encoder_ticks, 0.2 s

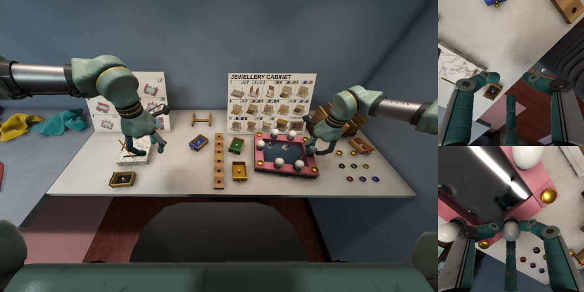R joints 102 59 -119 90 -108 85 -96, 502 -414 879, 0 0 -100, 18 -98 0, 28, tips 0 -21 145, 19 11 146, -20 11 146. L joints 116 48 -115 120 -105 92 -71, 423 230 988, 0 0 -100, -35 -94 0, 46, tips 0 31 146, 26 -15 146, -27 -15 146. Torso joints 350. Base. Head 0 50. Camera 104 -2 1379, 64 0 -77, 0 -100 0
3206,2715,699,3074,815,3014,954,28,0,-21,145,19,11,146,-20,11,146,3372,2596,740,3414,853,3098,1240,46,0,31,146,26,-15,146,-27,-15,146,350,0,0,2048,2047,2617

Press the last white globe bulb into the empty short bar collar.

3210,2715,699,3075,813,3018,954,28,0,-22,145,20,12,146,-21,12,146,3372,2596,740,3414,853,3098,1240,46,0,31,146,27,-16,146,-27,-16,146,350,0,0,2048,2045,2617
